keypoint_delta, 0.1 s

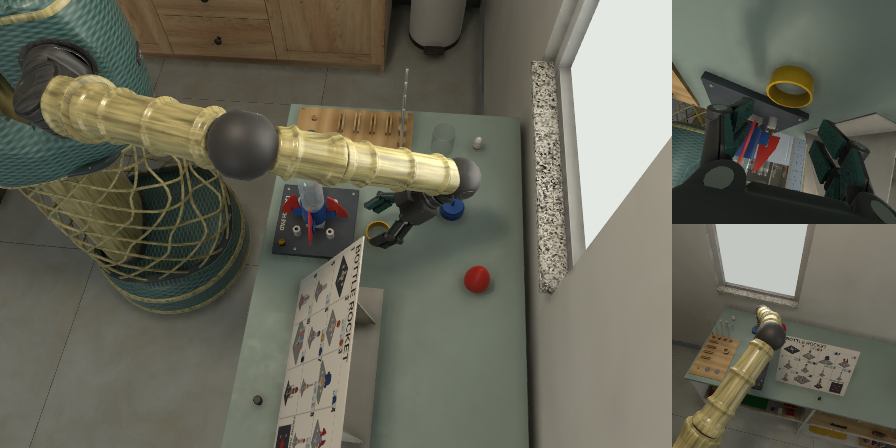R 26 1176 620, -74 67 -9, 11 -1 -99, 82. Base. Camera 1236, -5 88 47, 100 6 0

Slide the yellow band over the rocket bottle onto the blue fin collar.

R499503501501500500501500500 B500500500
